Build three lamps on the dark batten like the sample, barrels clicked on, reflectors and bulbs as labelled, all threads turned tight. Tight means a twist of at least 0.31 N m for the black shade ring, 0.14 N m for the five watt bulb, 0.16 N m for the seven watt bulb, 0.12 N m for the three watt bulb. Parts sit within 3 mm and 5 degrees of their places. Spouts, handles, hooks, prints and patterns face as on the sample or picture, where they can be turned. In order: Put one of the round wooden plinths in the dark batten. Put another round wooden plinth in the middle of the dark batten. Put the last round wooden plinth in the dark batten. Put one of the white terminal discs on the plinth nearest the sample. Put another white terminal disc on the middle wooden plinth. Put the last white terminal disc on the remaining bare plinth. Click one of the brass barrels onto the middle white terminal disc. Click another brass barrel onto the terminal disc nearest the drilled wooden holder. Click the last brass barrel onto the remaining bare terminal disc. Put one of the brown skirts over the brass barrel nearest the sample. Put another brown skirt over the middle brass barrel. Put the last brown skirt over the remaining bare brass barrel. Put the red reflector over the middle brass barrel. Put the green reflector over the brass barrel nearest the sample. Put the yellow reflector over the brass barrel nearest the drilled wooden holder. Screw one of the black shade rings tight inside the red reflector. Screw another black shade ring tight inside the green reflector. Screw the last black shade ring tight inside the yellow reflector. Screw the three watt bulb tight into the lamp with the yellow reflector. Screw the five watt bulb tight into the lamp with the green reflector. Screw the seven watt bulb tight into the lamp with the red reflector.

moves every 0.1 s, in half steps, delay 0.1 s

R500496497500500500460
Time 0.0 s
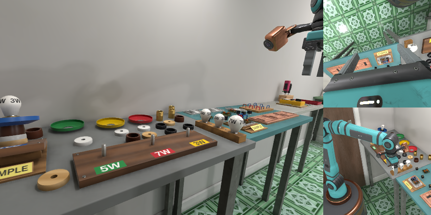C512 R626496389500600500413500450110

R497486497500498500460
R496470498500494500469
R481458503500488500500
R463454509500484500500
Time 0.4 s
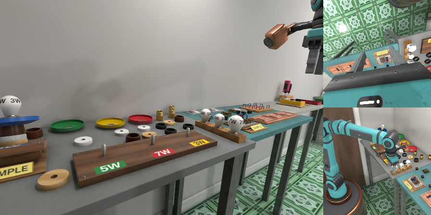C512 R625492389500600500415500448067

R435476518500478500500
R411506524500474500500
R394534529500470500500
R388548531500470500500
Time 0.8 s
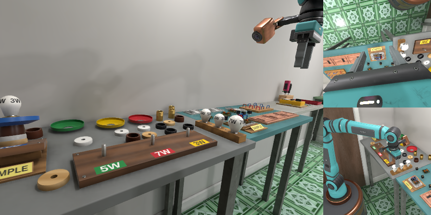C512 R612492393500600499424500436067

R387552533501470501500
R385554531501470501500
R384554532501468501500
R384554532501468501500
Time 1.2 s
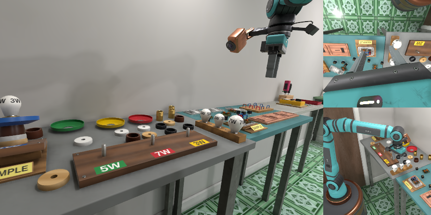C512 R592502399501600500437500422067

R385552534501468501500
R387554533501468501500
R387554533500468500500
R387554533500468500500
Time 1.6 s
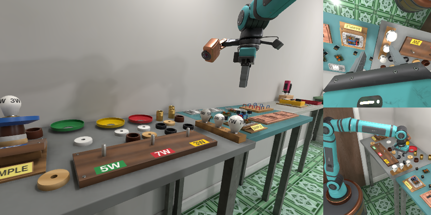C512 R574510405501600500451500413067

R385552534501470501500
R385552534500470503500
R385552531500470503500
R387554533500468500500
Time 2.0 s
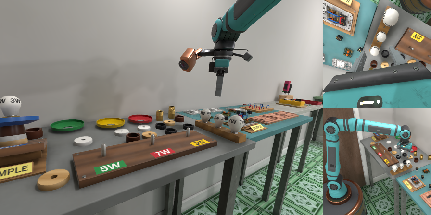C512 R552521412501600500471500404067

R387552533501468501500
R385552534501468501500
R385552534501468501500
R385554531500470500500
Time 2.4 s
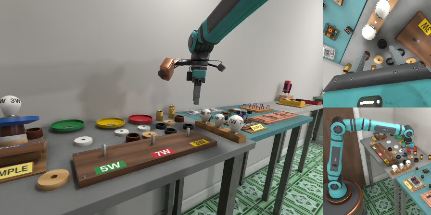C512 R532531418501600500490500400067

R391556531500470500500
R398558528500470503500
R422560522500474503500
R451556512501482501500
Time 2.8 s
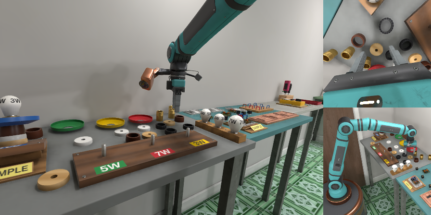C512 R514542423500600500508500400067

R480538505501490501500
R494520500
hold
R500498497500500500500
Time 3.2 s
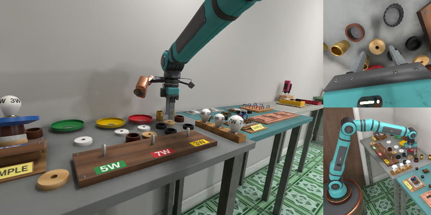C512 R511547424500600500513500401067

hold
hold
R501504499
R501516499
R501526499
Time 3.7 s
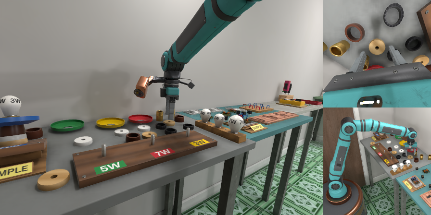C512 R511548424500600500513500401067

R501530499
R501528499
R500524497
R500516497
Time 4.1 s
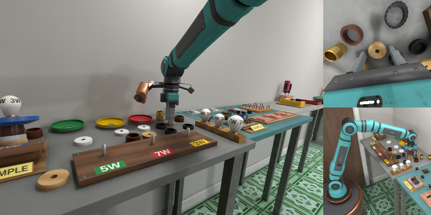C512 R512554424500600500513500401067

hold
hold
R499498499500500500480
hold
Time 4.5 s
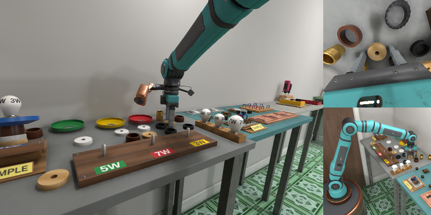C512 R512555424500600500513500401056

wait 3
R501496499500500500493
R501494499500500500504
R500480497500504500500
R500464494500510500500
